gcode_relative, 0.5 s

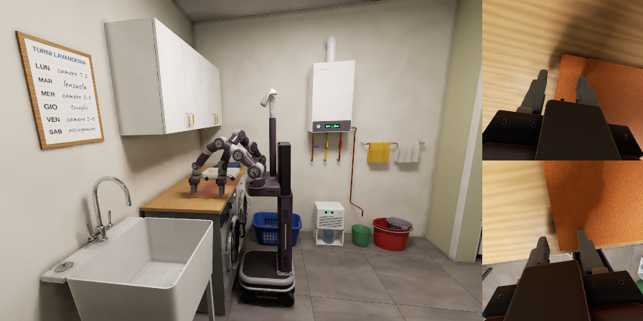R 335 107 914, 8 0 -100, -2 -100 -1, 46. L 564 102 917, 21 0 -98, -3 -100 0, 46. Base. Camera -42 1655 1484, 14 -97 -19, -99 -13 -3

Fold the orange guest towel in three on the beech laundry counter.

T1 G91 G1 X1.5 Y0.4 Z-7.5 A0.0 B0.1 C-0.5 S45.6
T2 G91 G1 X0.9 Y-1.5 Z-7.7
